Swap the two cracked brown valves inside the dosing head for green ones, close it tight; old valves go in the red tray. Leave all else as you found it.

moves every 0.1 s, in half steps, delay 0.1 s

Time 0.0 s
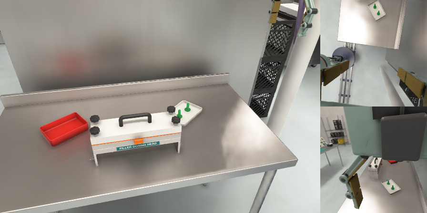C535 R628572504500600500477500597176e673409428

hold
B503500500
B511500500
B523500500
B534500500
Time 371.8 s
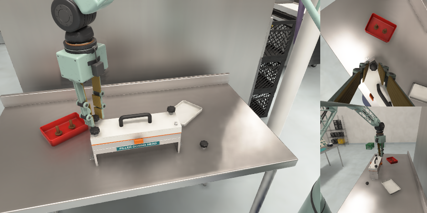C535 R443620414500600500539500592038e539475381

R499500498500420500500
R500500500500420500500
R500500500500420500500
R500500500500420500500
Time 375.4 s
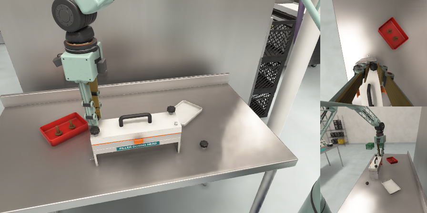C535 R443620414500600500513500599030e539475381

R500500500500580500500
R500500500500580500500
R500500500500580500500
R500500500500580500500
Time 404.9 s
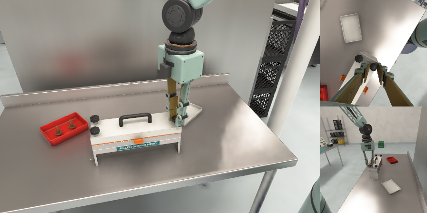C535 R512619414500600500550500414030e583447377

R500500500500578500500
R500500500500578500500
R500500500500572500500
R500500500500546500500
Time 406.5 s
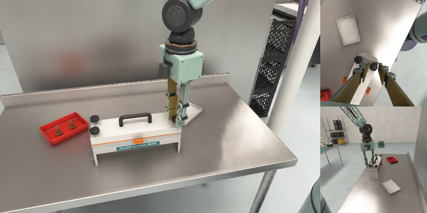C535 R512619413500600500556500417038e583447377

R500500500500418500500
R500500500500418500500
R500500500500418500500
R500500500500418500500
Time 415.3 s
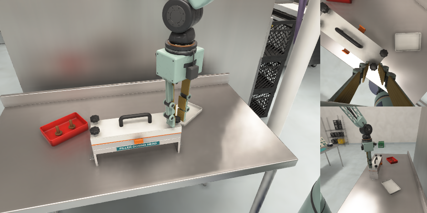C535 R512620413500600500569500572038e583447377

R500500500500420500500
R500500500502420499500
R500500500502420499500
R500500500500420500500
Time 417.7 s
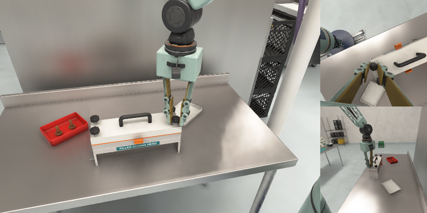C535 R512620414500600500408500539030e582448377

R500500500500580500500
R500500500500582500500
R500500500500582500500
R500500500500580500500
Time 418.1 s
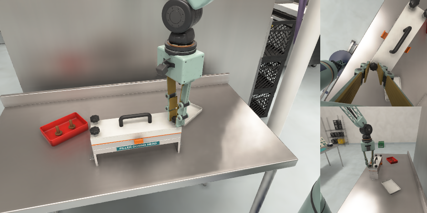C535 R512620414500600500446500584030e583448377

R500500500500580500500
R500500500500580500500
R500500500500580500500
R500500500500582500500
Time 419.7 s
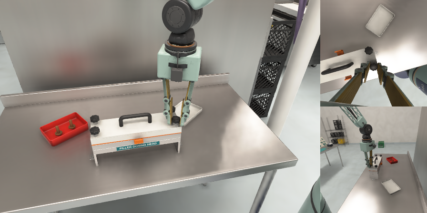C535 R512620413500600500596500473030e582448377

R500500500500580500500
R500500500500580500500
R500500500500580500500
R500500500500580500500
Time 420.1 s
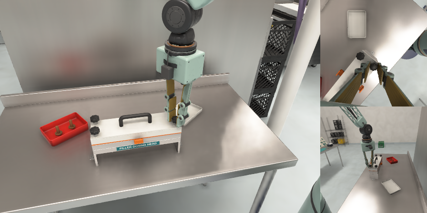C535 R512620413500600500564500423030e582448377

R500500500500580500500
R500500500500582500500
R500500500500582500500
R500500500500574500500
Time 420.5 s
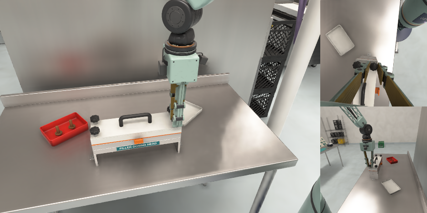C535 R512620413500600500509500400030e582448377

R500500500500546500500
R500500500500518500500
hold
hold
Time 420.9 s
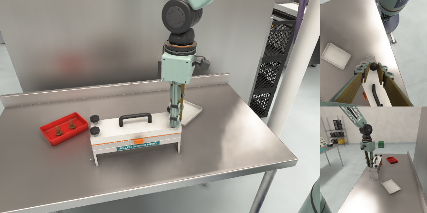C535 R512620414500600500473500404030e582448377

R500500500500466500510
R500500500500430500508
R500500500500416500500
R500500500500418500500
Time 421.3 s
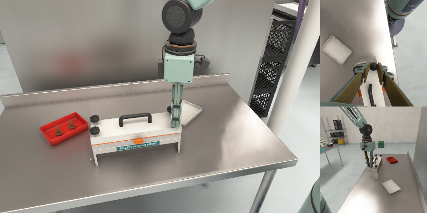C535 R512620413500600500497500400032e582448377

R500500500500418500500
R500500500500418500500
R500500500500418500500
R500500500500418500500
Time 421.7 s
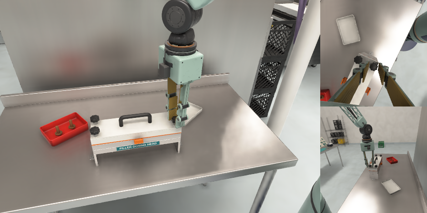C535 R512620413500600500556500417038e582448377

R500500500500418500500
R500500500500418500500
R500500500500418500500
R500500500500418500500
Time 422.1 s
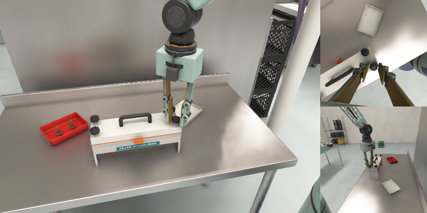C535 R512620413500600500593500464038e582448377

R500500500500418500500
R500500500500418500500
R500500500500418500500
R500500500500418500500
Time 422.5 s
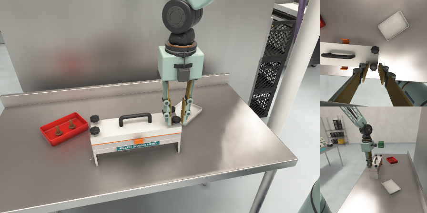C535 R512620413500600500597500524038e583448377

R500500500500418500500
R500500500500418500500
R500500500500420500500
R500500500502420499500
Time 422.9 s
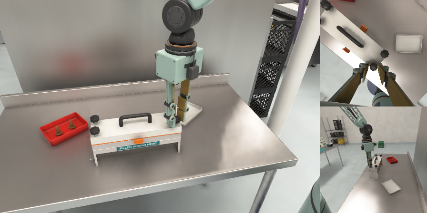C535 R512620413500600500565500576038e582448377

R500500500502418499500
R500500500500418500500
R501500502500418500500
R500500500500418500500
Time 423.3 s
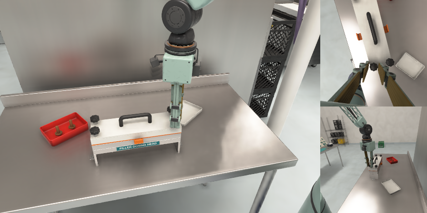C535 R512620413500600500511500599038e582448377

R500498500500418500500
R500500500500418500500
R500500500500418500500
R500500500500420500500
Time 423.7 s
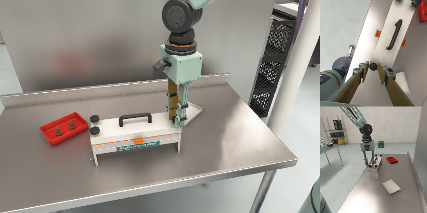C535 R512620414500600500451500587038e583448377

R500500500500418500500
R500500500500418500500
R500500500500418500500
R500500500500418500500
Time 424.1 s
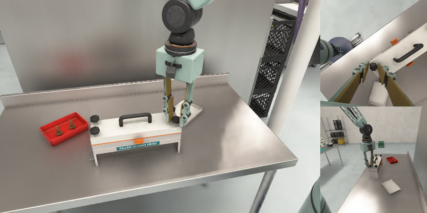C535 R512620413500600500410500544038e582448377

R500500500500418500500
R500500500500420500500
R500500500500420500500
R500500500500418500500
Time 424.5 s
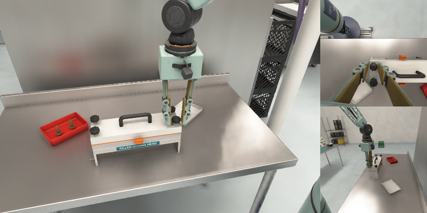C535 R512620413500600500401500484038e582448377

R500500500500418500500
R500500500500428500462
R500500500500486500500
R500500500500546500500
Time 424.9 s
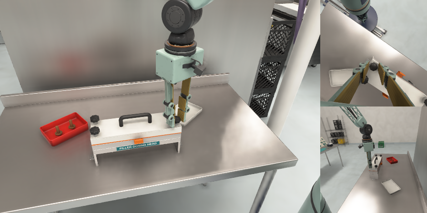C535 R512620413500600500427500432038e582448377

R500500500500578500500
R500500500500582500500
R500500500500582500500
R500500500500582500500
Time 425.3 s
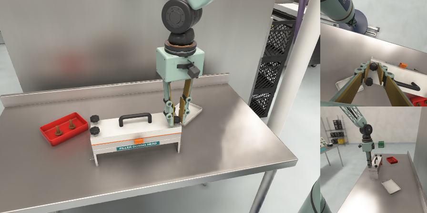C535 R512620413500600500404500471030e582448377

R500500500500580500500
R500500500500580500500
R500500500500580500500
R500500500500580500500
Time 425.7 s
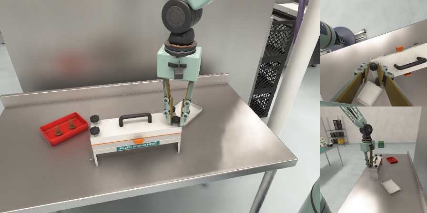C535 R512620413500600500405500530030e582448377

R500500500500582500500
R500500500500582500500
R500500500500580500500
R500500500500580500500
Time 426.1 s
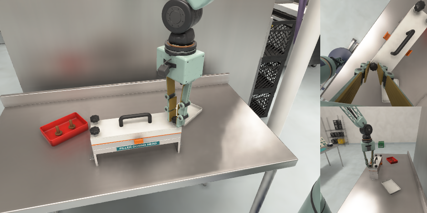C535 R512620413500600500439500579030e582448377

R500500500500580500500
R500500500500580500500
R500500500500580500500
R500500500500580500500
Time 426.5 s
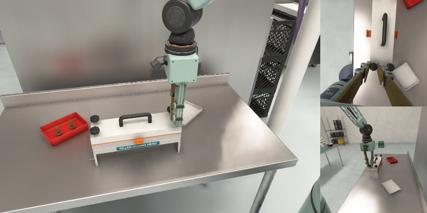C535 R512620413500600500494500600030e582448377

R500500500500582500500
R500500500500582500500
R500500500500580500500
R500500500500580500500
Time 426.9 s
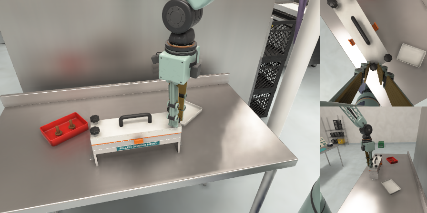C535 R512620413500600500552500585030e582448377

R500500500500580500500
R500500500500582500500
R500500500500582500500
R500500500500580500500
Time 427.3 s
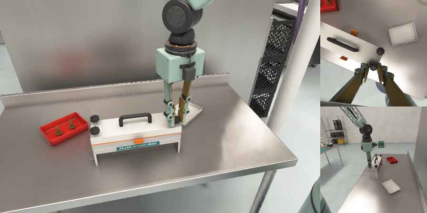C535 R512620413500600500591500541030e582448377

R500500500500580500500
R500500500500580500500
R500500500500580500500
R500500500500580500500
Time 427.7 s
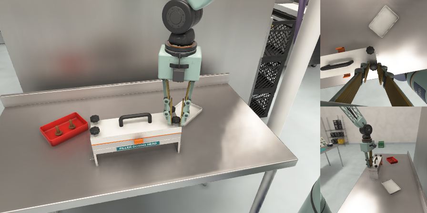C535 R512620413500600500598500482030e582448377

R500500500500580500500
R500500500500582500500
R500500500500584500500
R500500500500580500500
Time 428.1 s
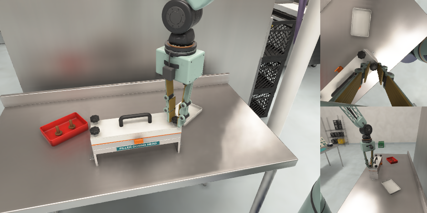C535 R512620413500600500573500431030e582448377

R500500500500552500500
hold
R500500500500506500500
hold
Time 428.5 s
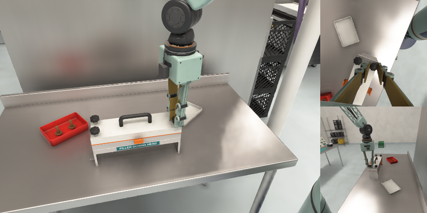C535 R512620413500600500544500410030e582448377

R500500500500504500515
hold
hold
hold
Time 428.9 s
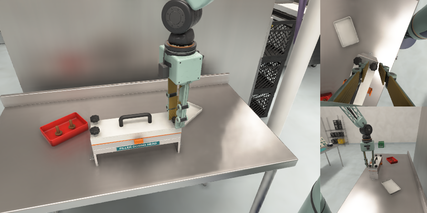C535 R512620413500600500542500409045e582448377

R500498500
R500482500
R500460500
R500432500
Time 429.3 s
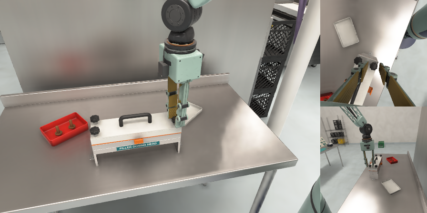C535 R512618414500600500542500409045e583447377

R500412500500500500540
R500402500500500500540
R502406499499500498540
R500428500499500498539
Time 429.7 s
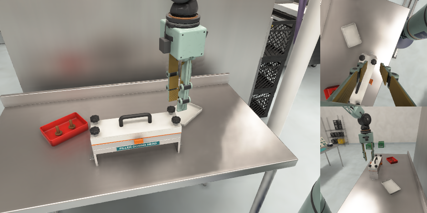C535 R512599413499600501542501409058e594442371

R500452500
R500478500
hold
hold
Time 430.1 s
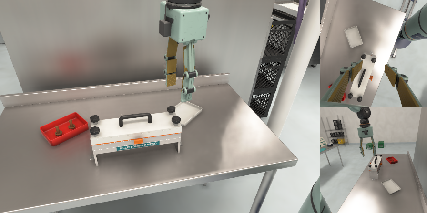C535 R513590413500600501542501409090e600440368

hold
hold
hold
hold
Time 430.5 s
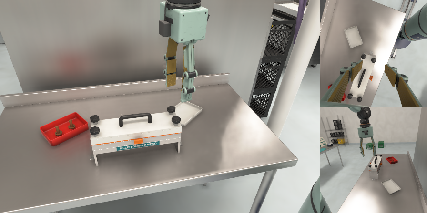C535 R512590413500600500542500409090e600440368

hold
hold
hold
hold
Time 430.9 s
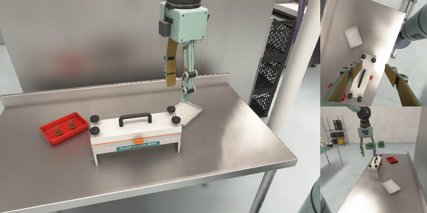C535 R512590413500600500542500409090e600440368

done
